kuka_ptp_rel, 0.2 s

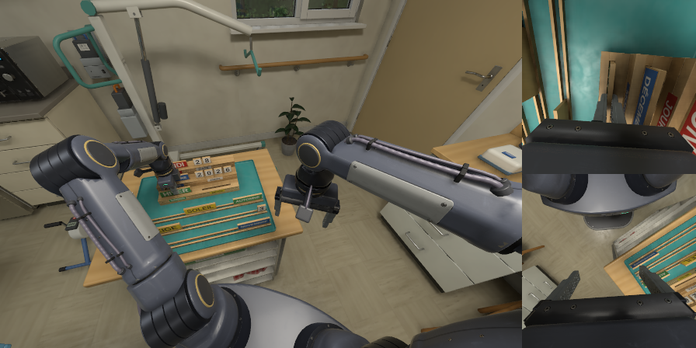R joints -29 16 23 100 -18 82 57, 309 -10 1025, 0 0 -100, 0 100 0, 110. L joints 43 31 7 83 -24 56 -84, 426 523 803, 0 0 -100, 86 51 0, 7. Torso joints 418. Base. Camera 49 24 1433, 66 19 -72, 27 -96 0

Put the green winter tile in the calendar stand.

L: PTP_REL {A1 -0.02, A2 0.07, A3 0.02, A4 -0.05, A5 0.06, A6 0.09, A7 -0.01}
L: GRIP(23.7)
